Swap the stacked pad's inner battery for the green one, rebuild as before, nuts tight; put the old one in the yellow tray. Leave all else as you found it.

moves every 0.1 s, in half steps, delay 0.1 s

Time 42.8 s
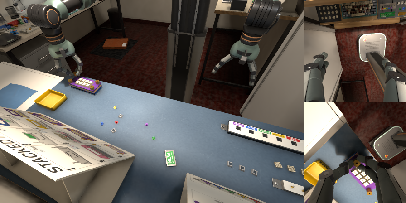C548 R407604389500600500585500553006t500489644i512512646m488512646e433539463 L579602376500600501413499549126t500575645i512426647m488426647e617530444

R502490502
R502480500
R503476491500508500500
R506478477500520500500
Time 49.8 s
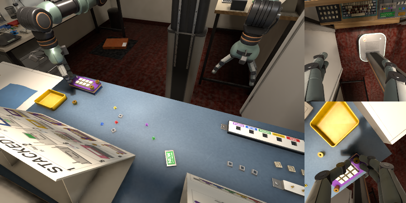C548 R404604380500600500451500587019t500481645i512517646m488518647e435541453 L579602376500600501413499549126t500575645i512426647m488426647e617530444

R500514500
hold
R502500500
hold
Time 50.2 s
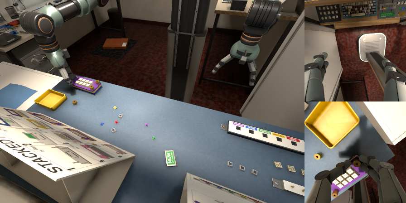C548 R404606380500600500451500587019t500481645i512517646m488518647e436542452 L579602376500600501413499549126t500575645i512426647m488426647e617530444

hold
Rt500503500i500496500m500496500
Rt500504500m500495500
Ri500496500m500495500
Rt500504500i500495500m500500499
Rt500504500m500501499
Rt500504500i500495500
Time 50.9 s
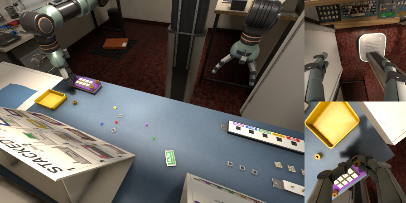C548 R404606380500600500451500587011t500486645i512513647m488516647e436542452 L579602376500600501413499549126t500575645i512426647m488426647e617530444

Rt500499500i500495500
Ri500494500
Ri500494499
Rt500503499i500496498m500499499
Rt500509497i500493496m500495498
Rt500514495i500489495m500491497
R502498502500492500500t500512495i500490495
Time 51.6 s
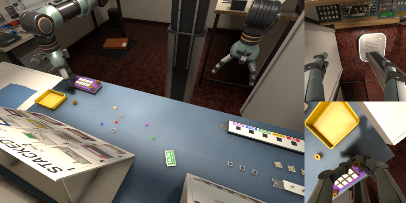C548 R404606380500600500451500587007t500488645i512509647m488516646e436542452 L579602376500600501413499549126t500575645i512426647m488426647e617530444

R505498503500452500500t500509496i500491496m500493498
R505498503500410500500t500508496
R505498505500392500500
R503498506500388500500t500510495i500491496m500492497
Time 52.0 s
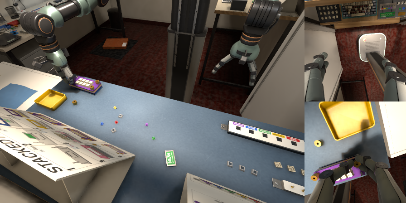C548 R404606380500600500418500557006t500488645i512508646m488515646e436542452 L579602376500600501413499549126t500575645i512426647m488426647e617530444

R501498506500386502500t500509496i500492497m500493498
R501498506500386502500t500511495i500491496
R499498506500386500500t500512494i500491496m500492497
R497498507500384500500t500513494i500490496m500491497
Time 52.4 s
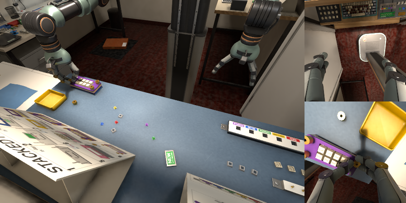C548 R405606380500600500403500475006t500488645i512508646m488515646e436542453 L579603376500600501413499549126t500575645i512426647m488426647e617530444

R497498505500386500500
R494496503500386500500
R494496503500386500500
R494498501498386500500
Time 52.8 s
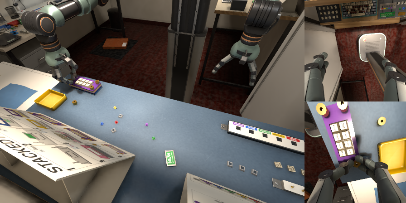C548 R404606381500600500455500411006t500488644i512508646m488515646e436541454 L579603376500600501413499549126t500575645i512426647m488426647e617530444

R494498501498386500500
R494496499500386502500
R495498497500386502500
R495498497500388500500
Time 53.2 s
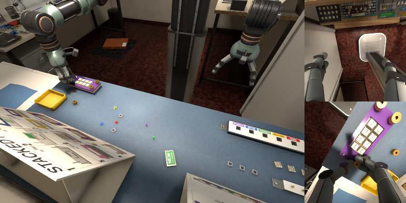C548 R403606381500600500539500408005t500489644i512507646m488515646e435541454 L579602377500600501413499549126t500575645i512426647m488426647e617530444

R497496496500386500500
R497498496500388500500
R499498496500388500500
R501496496498388500500
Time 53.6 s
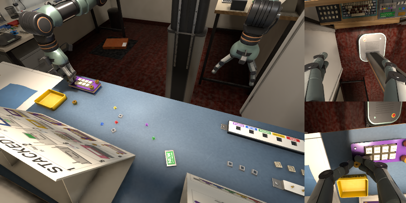C548 R402606381500600500595500469005t500489644i512506646m488515646e435541453 L579602376500600501413499549126t500575645i512426647m488426647e617530444

R503498495498388500500i500493496m500490496
R506498497500384502500i500495498
R508496499500384502500
R508496499500392500500t500513494i500497499
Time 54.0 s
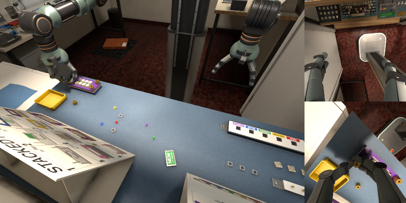C548 R402606380500600500586501552004t500489644i512504645m488514645e435541452 L579602376500600501413499549126t500575645i512426647m488426647e617530444

R506498501500434500500
R506498501
R506498501500496500500
hold
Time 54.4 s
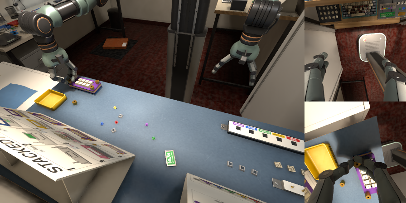C548 R402606380499600500559501581004t500489644i512505645m488514645e435541452 L579602376500600501413499549126t500575645i512426647m488426647e617530444

hold
Rt500510496i500497499m500492497
Rt500503499i500499500m500497499
R506496501t500499500i500501500m500501500
Rt500498500i500502500m500502500
Rt500497500i500504500m500504500
Rt500497499i500505500m500504500
Ri500506500
